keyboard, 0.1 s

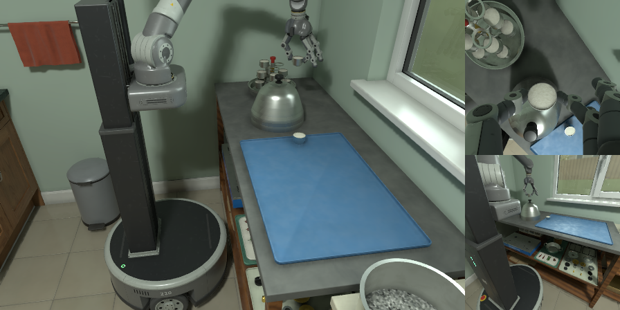R 285 460 1527, 10 99 14, 82 0 -57, 46, tips 0 -36 176, 30 95 176, 0 33 178, -30 95 176. Base. Camera 1508, -1 54 84, 100 2 0

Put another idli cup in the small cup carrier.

> a3 r1 w23 x15
